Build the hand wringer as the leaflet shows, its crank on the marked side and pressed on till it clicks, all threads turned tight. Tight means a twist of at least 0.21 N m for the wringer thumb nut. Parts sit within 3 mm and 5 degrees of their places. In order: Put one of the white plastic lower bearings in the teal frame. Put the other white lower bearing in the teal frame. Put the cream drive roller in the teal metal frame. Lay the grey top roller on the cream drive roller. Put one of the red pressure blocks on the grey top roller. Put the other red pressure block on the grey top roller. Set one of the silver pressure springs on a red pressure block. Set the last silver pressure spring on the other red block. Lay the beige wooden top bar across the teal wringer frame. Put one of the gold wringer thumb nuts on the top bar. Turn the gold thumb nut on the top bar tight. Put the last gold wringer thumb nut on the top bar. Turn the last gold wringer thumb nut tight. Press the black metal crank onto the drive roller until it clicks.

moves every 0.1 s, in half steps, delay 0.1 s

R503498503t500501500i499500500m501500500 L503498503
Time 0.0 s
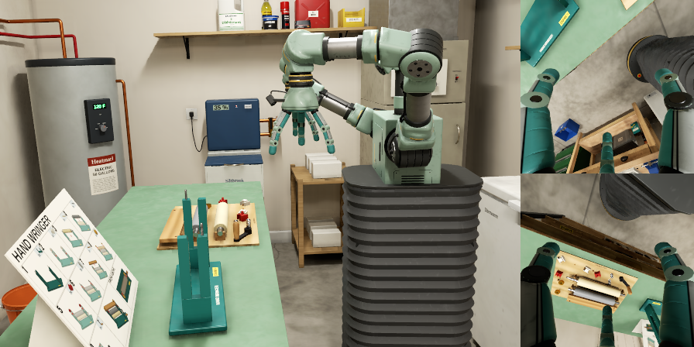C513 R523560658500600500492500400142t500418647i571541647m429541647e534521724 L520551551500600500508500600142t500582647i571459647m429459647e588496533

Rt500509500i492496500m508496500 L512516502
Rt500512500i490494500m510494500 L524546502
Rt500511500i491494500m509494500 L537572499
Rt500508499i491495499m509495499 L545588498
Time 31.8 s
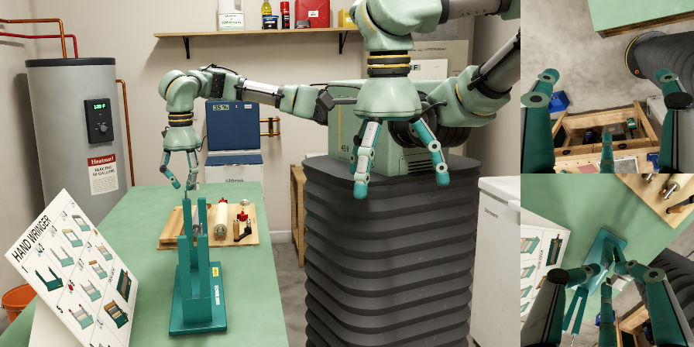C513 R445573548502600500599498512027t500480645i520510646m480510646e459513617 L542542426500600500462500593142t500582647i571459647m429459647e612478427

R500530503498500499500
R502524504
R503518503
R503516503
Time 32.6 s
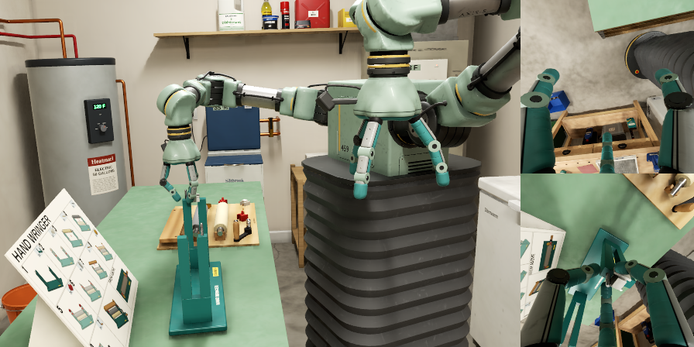C513 R445580548503600500599497512027t500480645i520510646m480510646e458517618 L542542426500600500462500593142t500582647i571459647m429459647e612478427

hold
hold
R502506501499500502500
R502516501
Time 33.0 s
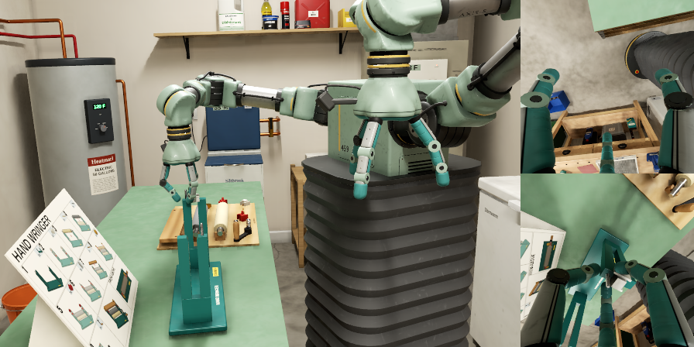C513 R445580548503600500599497512027t500480645i520510646m480510646e458517618 L542542426500600500462500593142t500582647i571459647m429459647e612478427

R500526503502500491500
R499534502502500478500
R496540502505500465500
R494542501505500455500
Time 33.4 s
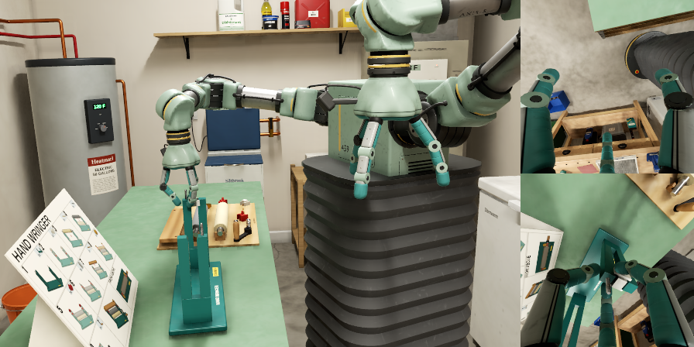C513 R445584548506600500599494512027t500480645i520510646m480510646e457519617 L542542426500600500462500593142t500582647i571459647m429459647e612478427

R494544501506500451500
R496544502505500450500
R496548502505500450500
R497548503505500450500
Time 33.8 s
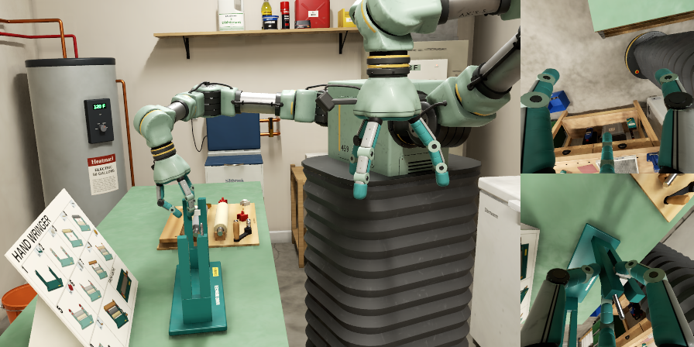C513 R444592548534594504593466511027t500480645i520510646m480510646e455526608 L541542426500600500462500593142t500582647i571459647m429459647e612478427

R497554503506500451500
R499558502505500453500
R500562500503500464500
R502566501500500477500
